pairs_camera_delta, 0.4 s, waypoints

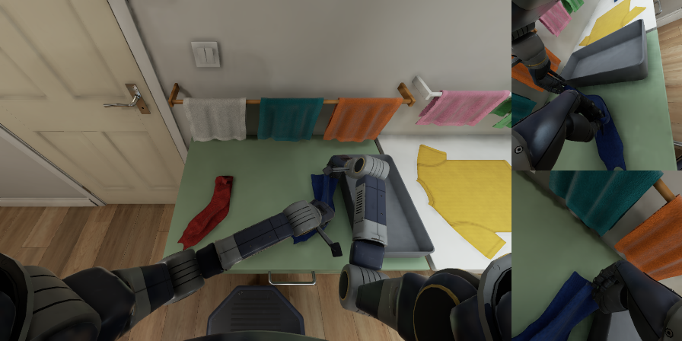R 293 23 808, 0 57 82, -5 -82 57, 0, tips 17 50 119, 23 60 125, 4 55 124, -13 53 122, -27 55 109. L 204 184 698, 0 57 82, -79 50 -35, 0, tips 13 -49 120, 23 -56 126, 2 -56 126, -12 -49 122, -28 -50 110. Base. Head 0 55. Camera 1558, 0 -57 -82

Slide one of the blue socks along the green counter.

R: position x=-25 y=+21 z=+30 rotation rx=+0.1 ry=+0.2 rz=-0.1 thumb thumb_x=+2 thumb_y=+19 thumb_z=-11 index index_x=-3 index_y=-20 index_z=-8 middle middle_x=+0 middle_y=-6 middle_z=-3 ring ring_x=+0 ring_y=+0 ring_z=+0 little little_x=+0 little_y=+0 little_z=+0 | L: position x=-25 y=+21 z=+30 rotation rx=+0.1 ry=+0.1 rz=-0.2 thumb thumb_x=+6 thumb_y=-24 thumb_z=-14 index index_x=-4 index_y=+21 index_z=-10 middle middle_x=+2 middle_y=+12 middle_z=-6 ring ring_x=+0 ring_y=+0 ring_z=+0 little little_x=+0 little_y=+0 little_z=+0 | base forward=+0 left=+0 turn_left=+0.0
